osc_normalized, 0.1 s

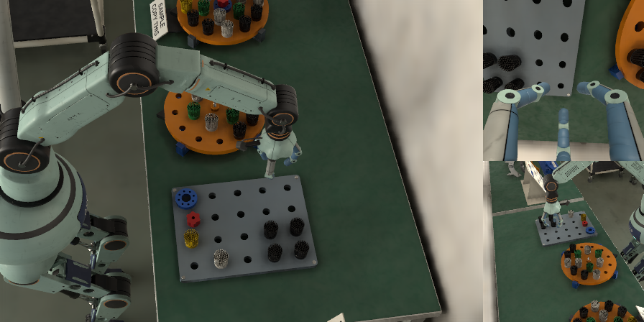R 558 -38 137, 1 1 -100, 42 91 1, 50, tips 0 -33 147, 29 16 147, -28 17 146. Base. Camera 310 -954 1649, 9 52 -85, 99 -13 3

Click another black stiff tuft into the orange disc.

[0.045, -0.140, -0.002, -0.005, 0.009, -0.017, 0.30, 0.000, 0.000, 0.000, 0.000, 0.000, 0.000, 0.000, 0.000, 0.000, 0.000, 0.000, 0.000]
